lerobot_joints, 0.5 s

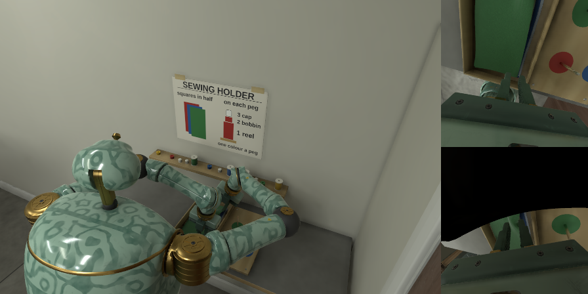R joints 95 47 -90 97 -106 80 -148, 542 -168 868, 4 37 -93, -10 -92 -37, 18. L joints 107 -21 -101 79 130 -106 126, 368 -148 871, 2 15 -99, -10 -98 -15, 17. Torso joints 238. Base. Camera -316 -457 1749, 80 28 -53, 33 -94 1
{"right_j1.pos": 95.3, "right_j2.pos": 46.6, "right_j3.pos": -90.0, "right_j4.pos": 97.4, "right_j5.pos": -105.7, "right_j6.pos": 80.0, "right_j7.pos": -148.4, "right_grip.pos": 17, "left_j1.pos": 106.9, "left_j2.pos": -20.8, "left_j3.pos": -101.2, "left_j4.pos": 79.1, "left_j5.pos": 130.1, "left_j6.pos": -105.5, "left_j7.pos": 126.2, "left_grip.pos": 15, "t1.pos": 237.9, "forward.pos": 0.0, "left.pos": 0.0, "turn_left.pos": 0.0}

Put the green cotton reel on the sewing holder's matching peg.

{"right_j1.pos": 103.8, "right_j2.pos": 43.2, "right_j3.pos": -93.4, "right_j4.pos": 97.2, "right_j5.pos": -109.0, "right_j6.pos": 90.6, "right_j7.pos": -147.4, "right_grip.pos": 23, "left_j1.pos": 110.1, "left_j2.pos": -16.7, "left_j3.pos": -96.6, "left_j4.pos": 83.9, "left_j5.pos": 131.0, "left_j6.pos": -104.0, "left_j7.pos": 126.3, "left_grip.pos": 23, "t1.pos": 237.9, "forward.pos": -0.1, "left.pos": 0.1, "turn_left.pos": 0.0}
